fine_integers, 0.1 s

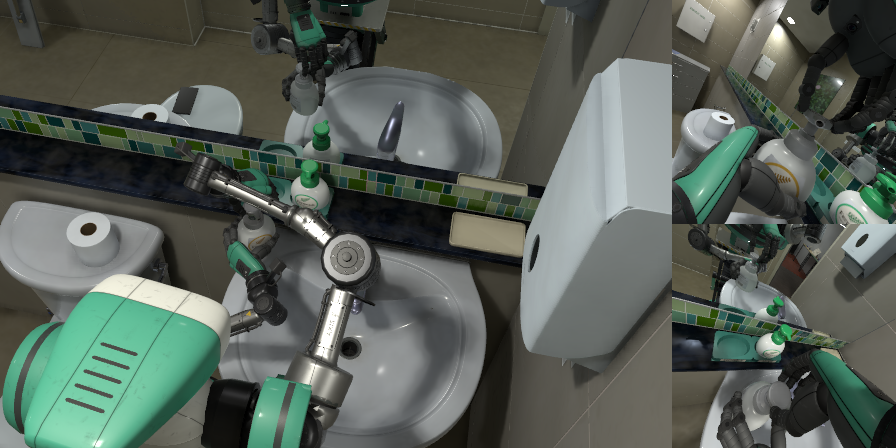R 504 -3 1184, 0 0 -100, 81 -59 -1, 34, tips 14 23 124, 22 72 125, 4 71 125, -13 65 122, -28 68 109. L 512 -2 1083, 96 -4 -26, -10 -97 -23, 72, tips 15 0 125, 21 -89 126, 4 -86 125, -13 -85 122, -27 -87 110. Base. Camera -324 -346 2310, 58 11 -80, 20 -98 1
50390,-292,118435,-27959,-14213,27,3392,1448,2272,12410,2157,7212,12531,393,7116,12523,-1281,6509,12172,-2780,6765,10918,51172,-228,108250,-23820,3326,-18255,7241,1484,-27,12530,2062,-8903,12613,359,-8634,12527,-1285,-8539,12155,-2749,-8699,10991,0,0,0

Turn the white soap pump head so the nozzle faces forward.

50416,-304,118490,-28078,-14166,45,1892,1570,3561,12097,2081,6285,12334,383,6571,12373,-1284,6501,12175,-2772,6749,10916,51125,-267,108306,-23822,3332,-18239,5770,1667,-3524,12337,2015,-7614,12619,397,-7431,12428,-1201,-8067,12135,-2795,-8838,10942,-6,18,0
